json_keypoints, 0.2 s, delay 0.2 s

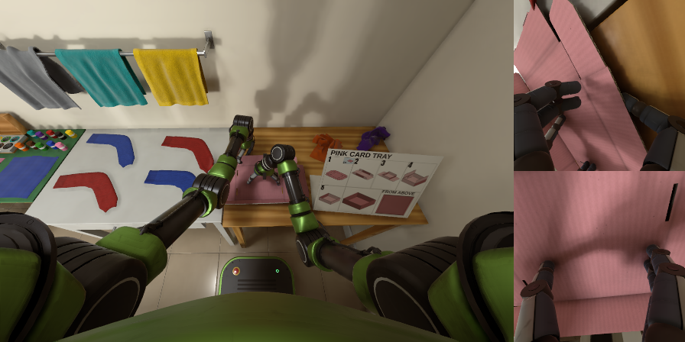R 517 -35 20, 0 -2 -100, 1 -100 2, 126, tips 0 -76 145, 12 74 147, -12 74 147. L 648 78 16, -38 25 -89, 74 -49 -45, 47, tips 0 33 129, 12 -31 131, -12 -31 130. Base. Head 0 57. Camera 103 -1 770, 54 0 -84, 0 -100 0
{"right": {"points": [516.3, -33.0, 140.1, 516.1, 37.8, 18.8, 517.4, -108.2, 21.4], "thumb": [0.0, -76.4, 145.4], "index": [11.5, 73.8, 146.8], "middle": [-11.5, 73.5, 147.0]}, "left": {"points": [693.6, 48.6, 122.6, 672.7, 61.9, 0.5, 623.3, 94.7, 30.7], "thumb": [0.0, 32.5, 129.4], "index": [11.5, -31.1, 130.7], "middle": [-11.5, -31.2, 130.4]}, "base": [0.0, 0.0, 0.000], "head": [-0.001, 1.002]}

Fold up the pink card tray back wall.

{"right": {"points": [516.6, -32.3, 126.2, 516.0, 37.5, 4.3, 517.1, -108.6, 8.3], "thumb": [0.0, -73.3, 145.7], "index": [11.5, 73.5, 147.1], "middle": [-11.5, 73.9, 146.8]}, "left": {"points": [693.8, 48.5, 121.9, 672.5, 61.8, 0.0, 623.5, 94.5, 30.1], "thumb": [0.0, 31.8, 129.5], "index": [11.5, -31.3, 130.7], "middle": [-11.5, -31.4, 130.4]}}
